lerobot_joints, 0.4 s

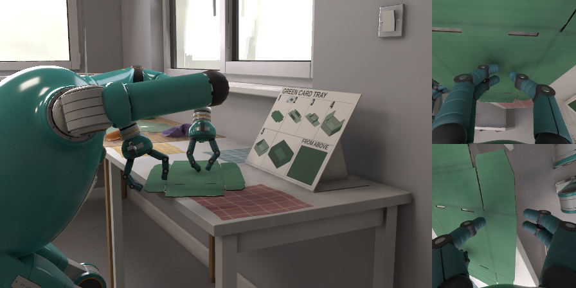R joints 131 26 -86 136 81 -98 -22, 308 -2 7, 34 -13 -93, -88 30 -36, 61, tips 0 -39 138, 12 39 139, -12 39 139. L joints 123 69 -90 105 -60 60 34, 495 75 25, -15 -44 -89, 94 -33 1, 14, tips 0 16 145, 12 -15 147, -12 -15 147. Torso joints 273. Base. Camera -37 -1405 365, 36 92 -17, 93 -36 -1
{"right_j1.pos": 131.3, "right_j2.pos": 26.0, "right_j3.pos": -86.3, "right_j4.pos": 136.1, "right_j5.pos": 80.9, "right_j6.pos": -97.8, "right_j7.pos": -22.2, "right_grip.pos": 49, "right_thumb_x.pos": 0.0, "right_thumb_y.pos": -39.4, "right_thumb_z.pos": 138.3, "right_index_x.pos": 11.5, "right_index_y.pos": 39.0, "right_index_z.pos": 139.4, "right_middle_x.pos": -11.5, "right_middle_y.pos": 39.0, "right_middle_z.pos": 139.4, "left_j1.pos": 123.0, "left_j2.pos": 68.7, "left_j3.pos": -89.9, "left_j4.pos": 104.6, "left_j5.pos": -60.3, "left_j6.pos": 59.7, "left_j7.pos": 33.7, "left_grip.pos": 11, "left_thumb_x.pos": 0.0, "left_thumb_y.pos": 16.1, "left_thumb_z.pos": 145.2, "left_index_x.pos": 11.5, "left_index_y.pos": -14.6, "left_index_z.pos": 146.7, "left_middle_x.pos": -11.5, "left_middle_y.pos": -15.2, "left_middle_z.pos": 146.8, "t1.pos": 273.5, "forward.pos": 0.0, "left.pos": 0.0, "turn_left.pos": 0.0}

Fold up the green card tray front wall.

{"right_j1.pos": 130.6, "right_j2.pos": 29.1, "right_j3.pos": -87.0, "right_j4.pos": 135.4, "right_j5.pos": 79.4, "right_j6.pos": -96.8, "right_j7.pos": -26.0, "right_grip.pos": 49, "right_thumb_x.pos": 0.0, "right_thumb_y.pos": -39.9, "right_thumb_z.pos": 138.3, "right_index_x.pos": 11.5, "right_index_y.pos": 38.9, "right_index_z.pos": 139.5, "right_middle_x.pos": -11.5, "right_middle_y.pos": 38.9, "right_middle_z.pos": 139.5, "left_j1.pos": 122.6, "left_j2.pos": 68.5, "left_j3.pos": -90.1, "left_j4.pos": 104.6, "left_j5.pos": -60.8, "left_j6.pos": 59.2, "left_j7.pos": 33.5, "left_grip.pos": 11, "left_thumb_x.pos": 0.0, "left_thumb_y.pos": 16.4, "left_thumb_z.pos": 145.1, "left_index_x.pos": 11.5, "left_index_y.pos": -15.1, "left_index_z.pos": 147.6, "left_middle_x.pos": -11.5, "left_middle_y.pos": -15.4, "left_middle_z.pos": 146.2, "t1.pos": 273.3, "forward.pos": 0.1, "left.pos": 0.0, "turn_left.pos": 0.0}
